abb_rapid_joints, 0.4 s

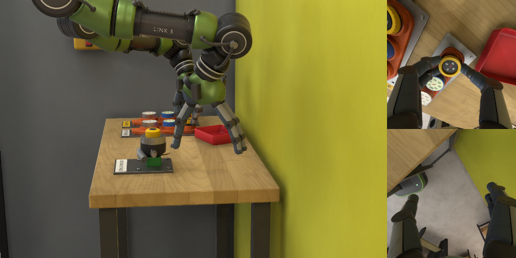R joints -16 42 39 18 -113 29, 617 -34 138, 6 1 -100, 98 -20 6, 126, tips 0 -75 146, 12 74 147, -12 74 147. L joints 55 19 62 -143 83 -100, 412 594 44, -2 6 -100, 78 -63 -6, 31, tips 0 23 144, 12 -25 146, -12 -26 146. Torso joints 815. Base. Camera 911 -1303 481, -24 94 -23, 97 25 -1
T_ROB_R: MoveAbsJ [-16.0,42.5,38.8,18.4,-113.3,29.2], vmax, fine, tool0;
T_ROB_R: g_MoveTo 126.1;
T_ROB_R: Set_thumb [0.0,-74.8,145.6];
T_ROB_R: Set_index [11.5,73.6,146.7];
T_ROB_R: Set_middle [-11.5,73.6,146.7];
T_ROB_L: MoveAbsJ [55.3,18.8,62.2,-142.8,83.5,-100.1], vmax, fine, tool0;
T_ROB_L: g_MoveTo 31.4;
T_ROB_L: Set_thumb [0.0,23.0,144.3];
T_ROB_L: Set_index [11.5,-25.5,146.0];
T_ROB_L: Set_middle [-11.5,-25.5,146.0];
Set_torso [814.6];
Set_base [0.0,0.0,0.0];

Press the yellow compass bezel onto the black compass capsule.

T_ROB_L: MoveAbsJ [55.2,18.4,64.3,-142.9,84.8,-99.1], vmax, fine, tool0;
T_ROB_L: g_MoveTo 16.7;
T_ROB_L: Set_thumb [0.0,-0.4,134.7];
T_ROB_L: Set_index [11.5,-5.1,140.2];
T_ROB_L: Set_middle [-11.5,-4.2,139.6];
Set_base [0.1,0.1,0.0];
